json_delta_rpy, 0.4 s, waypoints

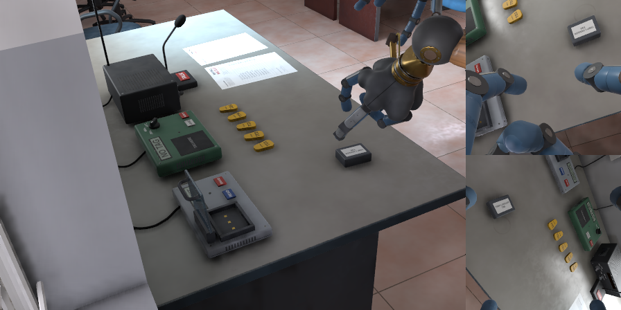R 576 -305 332, 49 56 -67, 84 -50 20, 195, tips 0 -110 179, 109 0 179, 0 109 179, -109 0 179. L 584 65 248, 47 -35 -81, -47 -88 11, 105, tips 0 62 179, 40 0 179, 0 -62 179, 26 0 115. Camera 436 1052 830, 35 -75 -56, -93 -37 -8

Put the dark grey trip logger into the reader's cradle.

{"right": {"position": {"x": -5.0, "y": -22.8, "z": 0.0}, "rotation": {"roll": -0.1, "pitch": 0.1, "yaw": 0.0}}, "left": {"position": {"x": 17.8, "y": -121.0, "z": -20.7}, "rotation": {"roll": 4.8, "pitch": 0.1, "yaw": -16.0}, "thumb": {"thumb_x": 0.0, "thumb_y": 0.3, "thumb_z": -0.2}, "index": {"index_x": -0.3, "index_y": 0.0, "index_z": -0.1}, "middle": {"middle_x": 0.0, "middle_y": 0.3, "middle_z": -0.1}, "ring": {"ring_x": -0.8, "ring_y": 0.0, "ring_z": -1.2}}}
